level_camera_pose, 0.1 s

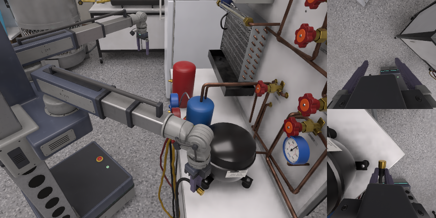R 114 685 390, 4 100 -4, -75 0 -66, 16. L -145 684 1453, 0 100 0, 73 0 -69, 80. Camera 763, 0 65 76, 100 0 0
R529671348504600496425500434016 L464671613500600500573500431080

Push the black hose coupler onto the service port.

R527671350506600501430505428000
